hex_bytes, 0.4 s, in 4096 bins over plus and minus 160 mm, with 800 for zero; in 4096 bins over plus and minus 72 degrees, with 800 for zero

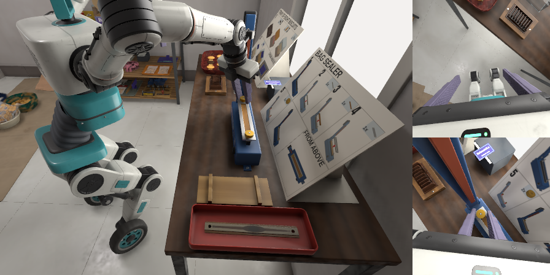R 139 403 681, 28 92 27, 69 1 -73, 33. L -223 294 977, 0 100 0, 67 0 -74, 128. Base. Camera 504, 1 66 75, 100 -1 0

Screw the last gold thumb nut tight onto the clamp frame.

8078168039EE7FE359BDE800800800800800800000800800800
